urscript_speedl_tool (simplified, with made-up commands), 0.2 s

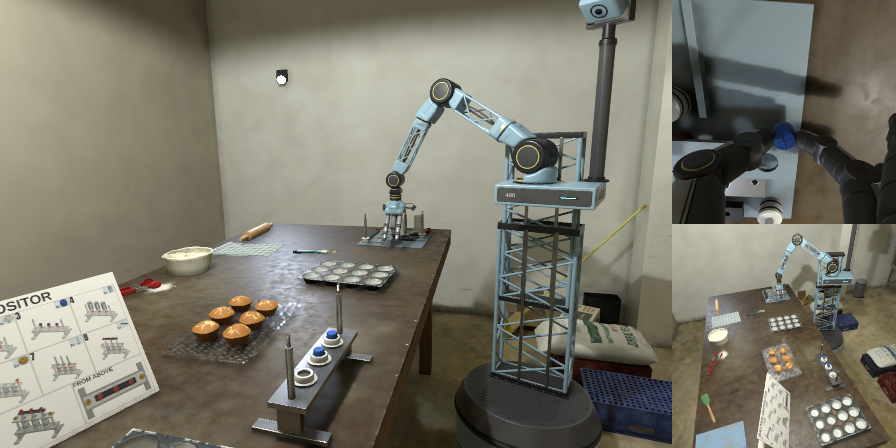R 288 500 2163, 0 100 0, -34 0 -94, 19, tips 0 -22 175, 30 112 168, 0 20 178, -30 112 167. Base. Camera 566, -1 20 98, 100 3 0

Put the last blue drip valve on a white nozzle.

speedl(in_tool([-0.057, 0.068, -0.153, 0.00, -0.01, -0.13]), a=5)
rq_move(248)
set_thumb([0.000, 0.000, 0.000])
set_index([0.000, -0.010, 0.005])
set_middle([0.000, 0.000, 0.000])
set_ring([0.000, -0.022, 0.011])
set_base([0.000, 0.000, 0.00])
